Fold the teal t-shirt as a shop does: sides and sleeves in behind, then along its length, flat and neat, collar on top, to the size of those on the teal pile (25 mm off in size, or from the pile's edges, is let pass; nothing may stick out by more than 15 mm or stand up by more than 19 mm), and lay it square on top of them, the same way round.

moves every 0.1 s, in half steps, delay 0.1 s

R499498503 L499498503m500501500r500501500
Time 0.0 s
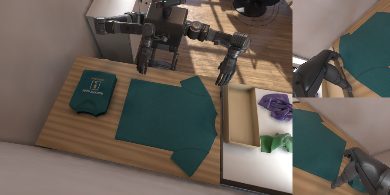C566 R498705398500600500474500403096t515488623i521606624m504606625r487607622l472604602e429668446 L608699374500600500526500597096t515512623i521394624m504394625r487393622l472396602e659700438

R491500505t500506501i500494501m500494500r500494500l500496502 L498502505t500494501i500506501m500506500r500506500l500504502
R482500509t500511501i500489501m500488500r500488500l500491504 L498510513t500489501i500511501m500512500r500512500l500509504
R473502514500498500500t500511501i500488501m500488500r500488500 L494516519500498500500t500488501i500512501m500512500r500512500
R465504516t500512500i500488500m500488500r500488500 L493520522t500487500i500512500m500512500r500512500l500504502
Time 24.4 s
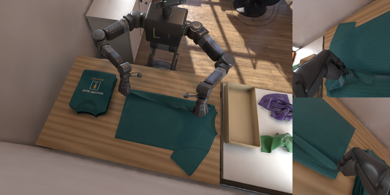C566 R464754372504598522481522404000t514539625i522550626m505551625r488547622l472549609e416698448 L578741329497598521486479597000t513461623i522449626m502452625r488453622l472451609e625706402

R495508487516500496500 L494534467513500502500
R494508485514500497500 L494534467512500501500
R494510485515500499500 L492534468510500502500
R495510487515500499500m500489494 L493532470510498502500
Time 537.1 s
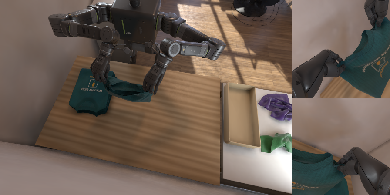C566 R445671349489597479457476413000t515541625i521553626m501550626r487547621l472549609e389640413 L503672338487597480554524581000t522449621i522434627m504456625r488444622l468435613e590662395

R541512476497498499500 L541512476
R538512478496498500500 L538510478
R534510480 L533508478498500501500
R529508482498498501500 L528508481
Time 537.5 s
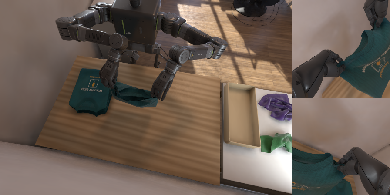C566 R455674342489597477458474413000t515541625i521553626m501550626r487547621l472549609e398641408 L512676332486597479554526580000t522449621i522434627m504456625r488444622l468435613e595665399

R524508485 L524508485498498501500
R512504493498500501500 L514504493
hold
hold
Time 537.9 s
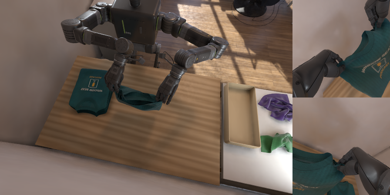C566 R460676339488596476459473413000t515541625i521553626m501550626r487547621l472549609e404642406 L518678328485596478553527581000t522449621i522434627m504456625r488444622l468435613e597667401

hold
hold
L499496503
L497496504
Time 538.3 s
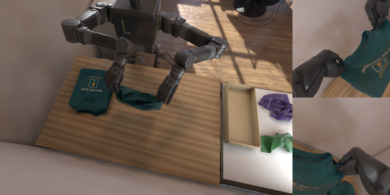C566 R460676339488596476459473413000t515541625i521553626m501550626r487547621l472549609e404642406 L517678328485596478553527581000t522449621i522434627m504456625r488444622l468435613e597667401

R496498505 L493496504
R493498504
hold
L497496504
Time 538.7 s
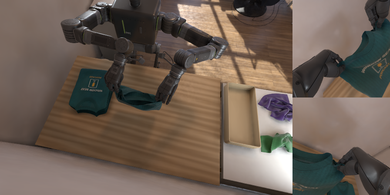C566 R460676339488596476459473413000t515541625i521553626m501550626r487547621l472549609e403642406 L517678328485596478553527581000t522449621i522434627m504456625r488444622l468435613e596667401

hold
hold
hold
hold
hold
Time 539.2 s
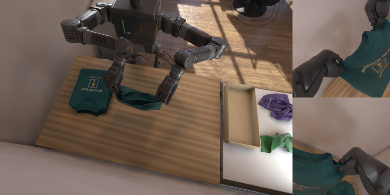C566 R460676339488596476459473413000t515541625i521553626m501550626r487547621l472549609e403642406 L517678328485596478553527581000t522449621i522434627m504456625r488444622l468435613e596667401

hold
hold
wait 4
R495498503 L495496503 B500501500
R490498503 L491496500 B499503501
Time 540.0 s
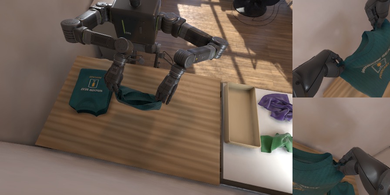C566 R460676339488596476459473413000t515541625i521553626m501550626r487547621l472549609e403642406 L517678328485596478553527581000t522449621i522434627m504456625r488444622l468435613e596667401

R487498500 L487496500500502500500 B498504501
R485496501 L486498499 B497506501
R482496500 L481498499 B496507501
R477496499 L476498497 B495509502
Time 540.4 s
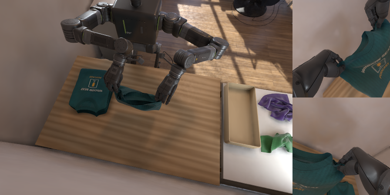C566 R459676339488596476459473413000t515541625i521553626m501550626r487547621l472549609e403642407 L516677328485596478553527580000t522449621i522434627m504456625r488444622l468435613e597666400

R471498497 L473496496e484494483 B494510502
R469498496500502500500 L470496495e484494483 B494511502
R469498496 L468496494498502501500e482492483 B494511502
R464498496 L465498494e477498478 B493512503
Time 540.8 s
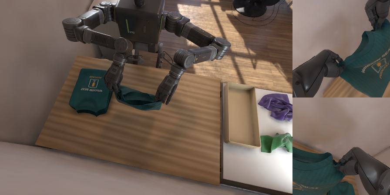C566 R459676339488596476459473413000t515541625i521553626m501550626r487547621l472549609e405642409 L516678328485596478553527580000t522449621i522434627m504456625r488444622l468435613e599665398

R462496497 L462496493e477498478 B493513503
R462500497500502500500 L463498495 B492514503
R463494495 L462494493499502498500 B492514503
R461496496 L460498494 B492515503
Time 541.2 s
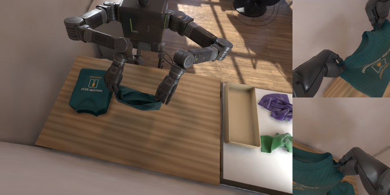C566 R459676339488596476459473413000t515541625i521553626m501550626r487547621l472549609e406643412 L516677328485596478553527580000t522449621i522434627m504456625r488444622l468435613e601665396

R460496496 L460498494 B492515503
R461498496 L462498493 B492514503
R463498495500502500500 L462496493498502501500 B493513503
R464498496 L463496495 B493513503
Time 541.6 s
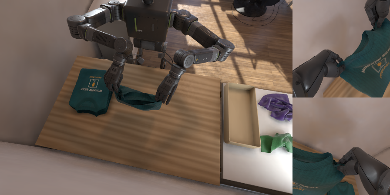C566 R459676339488596476459473413000t515541625i521553626m501550626r487547621l472549609e408644415 L517678328485596477553527580000t522449621i522434627m504456625r488444622l468435613e602664395

R464498496 L465496494 B493513502
R469498496 L469498494 B493512502
R472496499498502501500 L471496497 B494510502
R474496498 L471496497500502500500 B495510502
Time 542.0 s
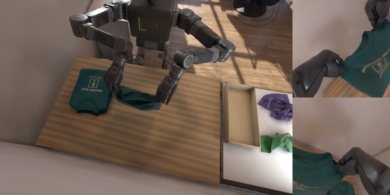C566 R459676339488596476459473413000t515541625i521553626m501550626r487547621l472549609e410645418 L516678328485596477553528580000t522449621i522434627m504456625r488444622l468435613e603664393

R477496499 L476496497 B496508502
R478498498 L480498497 B496507502
R484498499 L486498499 B497505501
R488498502 L488496502 B498504500
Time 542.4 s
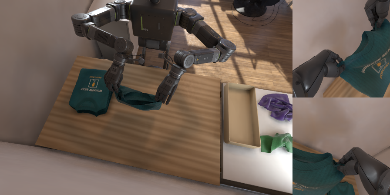C566 R459676339488596476459473413000t515541625i521553626m501550626r487547621l472549609e412645420 L516678328485596477553527580000t522449621i522434627m504456625r488444622l468435613e603664393

R492496502 B499502500
hold
R498498501 L498496501 B499501501
R497498499 L496496497 B498501500
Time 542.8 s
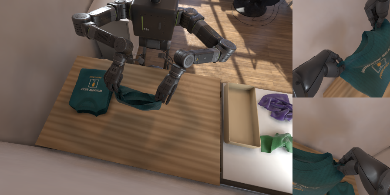C566 R459676339488596476459473413000t515541625i521553626m501550626r487547621l472549609e412645421 L516678328485596477553527580000t522449621i522434627m504456625r488444622l468435613e603663393

R498498496 L498496496 B497501500
R497496495 L497496495 B495500500
R495496491 L495496491e491494496 B493501500
R493496490 L493498490e488490495 B492501500
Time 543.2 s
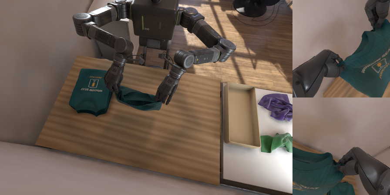C566 R460676338488596476459473413000t515541625i521553626m501550626r487547621l472549609e413645422 L517678328485596477553527580000t522449621i522434627m504456625r488444622l468435613e603663393

R492498489 L493496488e485496492 B492502500
R492498484 L493498483 B490502500
R491500480 L492500481 B489502500
R491496480 L490496481 B488502500
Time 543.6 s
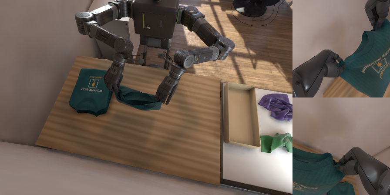C566 R459676338488596476459473413000t515541625i521553626m501550626r487547621l472549609e416646426 L517678328485596477553527580000t522449621i522434627m504456625r488444622l468435613e602663397

R490496481 L490496481 B487502500
R489498479 L491498478 B486502500
R489496479 L490496476 B486502500
R489498474 L487496475 B485503500
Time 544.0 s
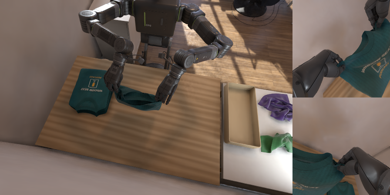C566 R459676339488596476459473413000t515541625i521553626m501550626r487547621l472549609e419647429 L516678328485596477553527580000t522449621i522434627m504456625r488444622l468435613e600663399

R490498472 L488498473 B484503500
R488498473 L490498472 B484503500
R488496473 L488496473 B484503500
R488496473 L488496473 B484503500
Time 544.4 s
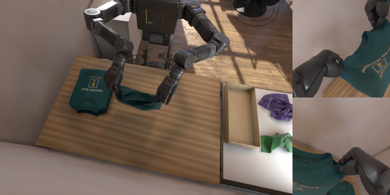C566 R459676339488596476459473413000t515541625i521553626m501550626r487547621l472549609e424647433 L517678328485596477553527580000t522449621i522434627m504456625r488444622l468435613e597662404

R487498471 L488496473 B483503500
R485498472 L488496473 B483503500
R489496474 L488496473 B484502500
R489496474 L488496473 B484502500
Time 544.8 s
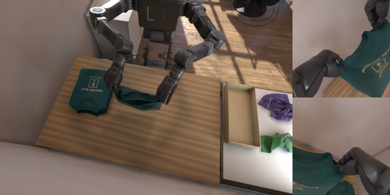C566 R459676339488596476459473413000t515541625i521553626m501550626r487547621l472549609e432649439 L517677328485596477553527580000t522449621i522434627m504456625r488444622l468435613e591662410

R488498473 L486496473 B484503500
R487498475 L489496474 B485503500
R491496478 L492496477 B486502500
R490496476 L492498477 B486502501
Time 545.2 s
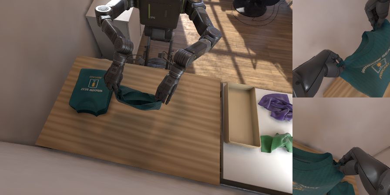C566 R459676339488596476459473413000t515541625i521553626m501550626r487547621l472549609e438649442 L516677328485596477553527580000t522449621i522434627m504456625r488444622l468435613e588661414

R491498478 L489498479 B487503500
R491498482 L491496482 B488502500
R493498483 L493496483 B489502500
R492496484 L493498483 B490502500
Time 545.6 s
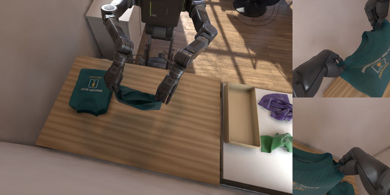C566 R459676339488596476459473413000t515541625i521553626m501550626r487547621l472549609e445650445 L517677329485596477553527580000t522449621i522434627m504456625r488444622l468435613e582660419

R493496488 L492498489 B491502500
R494496489 L494498489 B492501500
R496498493 L495496491 B494501500
R495496496 L497496495 B495501500
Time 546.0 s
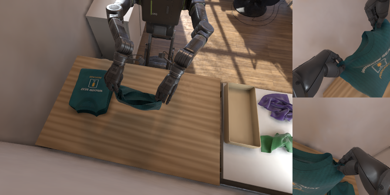C566 R460676339488596476459473413000t515541625i521553626m501550626r487547621l472549609e452651448 L517678329485596477553527580000t522449621i522434627m504456625r488444622l468435613e577659422

R495498496 L498496496 B496501500
L499496498
L499496503
R499498503
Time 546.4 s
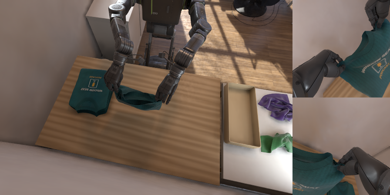C566 R460676339488596476459473413000t515541625i521553626m501550626r487547621l472549609e456652448 L517677329485596477553527580000t522449621i522434627m504456625r488444622l468435613e574658424

R499498503
hold
hold
hold
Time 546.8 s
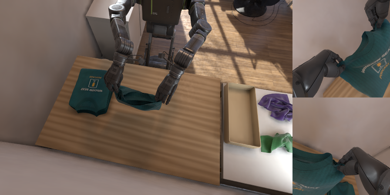C566 R460676339488596476459473413000t515541625i521553626m501550626r487547621l472549609e456652448 L517677328485596477553527580000t522449621i522434627m504456625r488444622l468435613e574658424

hold
hold
hold
hold
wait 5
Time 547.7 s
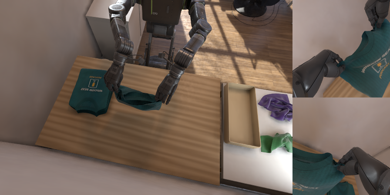C566 R460676339488596476459473413000t515541625i521553626m501550626r487547621l472549609e456652448 L517677328485596477553527580000t522449621i522434627m504456625r488444622l468435613e574658424

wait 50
R500516504 L501516506
R501534506 L501534506
R499546507 L501544506
R499546507498500501500 L499544507498500501500
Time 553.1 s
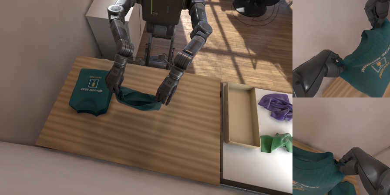C566 R460682339488596476459473413000t515541625i521553626m501550626r487547621l472549609e454653448 L517683329485596477553528580000t522449621i522434627m504456625r488444622l468435613e576661424

R500546509 L502544508
R501546511 L502544512
R502540512 L503540514
R500538513498500501500 L503538514
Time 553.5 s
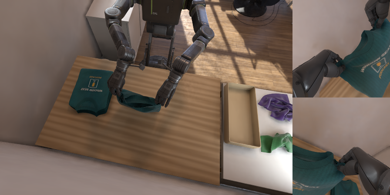C566 R460692340488596475459472413000t515541625i521553626m501550626r487547621l472549609e448658449 L517693330485596476553528580000t522449621i522434627m504456625r488444622l468435613e582668423

R502528517 L504530516498500501500
R502520521498500501500 L504522520
R506512533498500501500 L505512531496500502500e538510503
R509506547496500502500 L508508545497500504500
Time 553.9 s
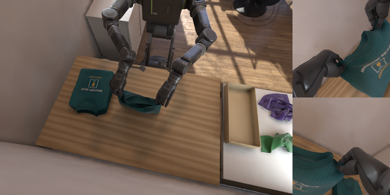C566 R461699345487595473459470414000t515541625i521553626m501550626r487547621l472549609e441660451 L518700334484595475552530580000t522449621i522434627m504456625r488444622l468435613e590673424

R511504564496500502500 L511506560497500504500
R512504575496500502500 L514506569496500502500
R514506578496500502500 L515506576496500502500
R514506574496500502500 L514508574496502502500
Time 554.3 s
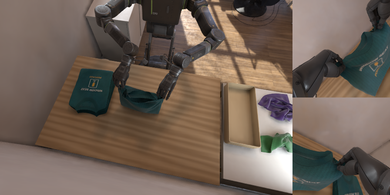C566 R463700359485594470460466415000t515541625i521553626m501550626r487547621l472549609e430659457 L521701348482594472552533579000t522449621i522434627m504456625r488444622l468435613e605677427

R513512572496500502500 L513510572496502502500
R514516569496502502500 L513514568497500504500e547512520
R514520569496502502500 L513518568497500504500
R514524569496502502500 L514522569496500502500
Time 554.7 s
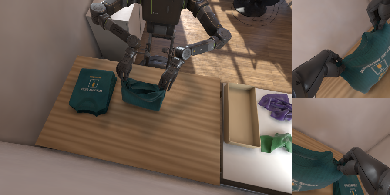C566 R466703372484593467459463416000t515541625i521553626m501550626r487547621l472549609e424659460 L523704361480593469551537578000t522449621i522434627m504456625r488444622l468435613e613680431

R511526569496502502500 L513524568496500502500
R514528569496502505500 L512526566495500503500
R512530566496502505500 L511530564495500503500
R512532561496502502500 L512532561497500504500
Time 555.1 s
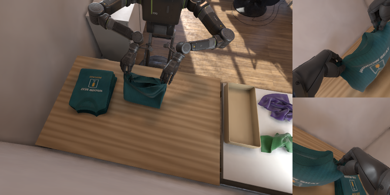C566 R469709387481591464459459418000t515541625i521553626m501550626r487547621l472549609e420661463 L526710375478591466550541576000t522449621i522434627m504456625r488444622l468435613e622685436

R511536560498502501500 L511534560497500504500
R510538558498504501500 L509536556496500502500e524522524
R510542558497504504500e510508493 L508540554496500502500e522524525
R511544555e518490486 L509544552496498502500e520528525
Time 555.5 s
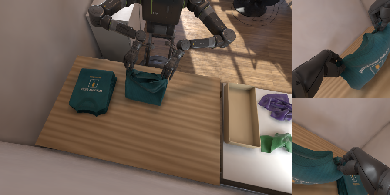C566 R472717399480590462457457420000t515541625i521553626m501550626r487547621l472549609e419665463 L528718387476590463549544575000t522449621i522434627m504456625r488444622l468435613e628691442

R511546551498502501500e523480483 L511548551496498502500
R510548549498504501500e532490479 L510548549496498502500
R509548547498504501500e533498478 L508548545496498502500
R507548544498502501500e532502479 L505546540495498503500
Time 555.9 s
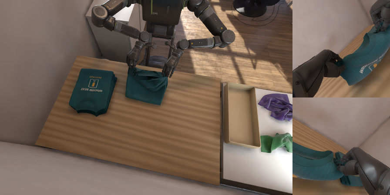C566 R474729411478589460456454422000t515541625i521553626m501550626r487547621l472549609e426663459 L531729398475588460547547575000t522449621i522434627m504456625r488444622l468435613e633699449

R505550540499502503500e528520481 L507550539
R506546537499504503500e530522480 L506546537496498502500
R507544535e534516480 L506544533496498502500
R506544533e532522483 L505544531496498502500
